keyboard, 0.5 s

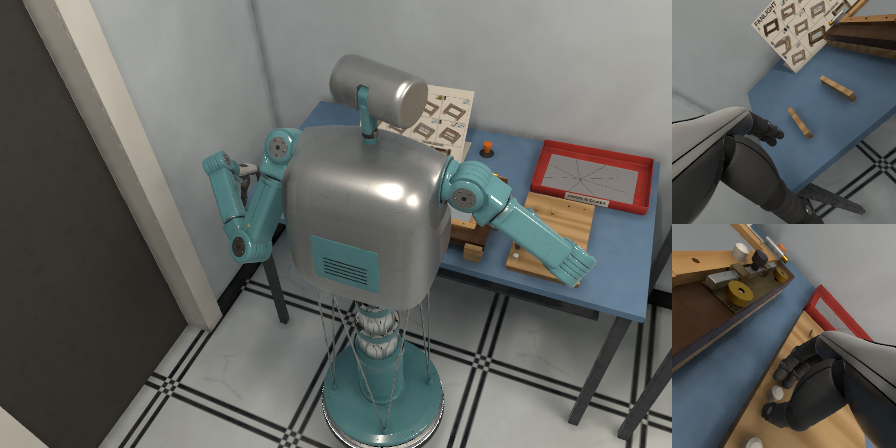R 467 1363 1188, 1 100 0, 42 0 91, 29, tips 15 25 125, 24 69 125, 6 69 125. L -391 1205 1344, 0 100 0, -41 0 -91, 96, tips 15 12 123, 21 -106 124, 4 -106 125. Base. Camera 1401, -7 72 69, 100 9 0

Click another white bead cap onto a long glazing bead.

R> x18 thumb 0 8 0 index -1 -8 0 middle 0 -8 0
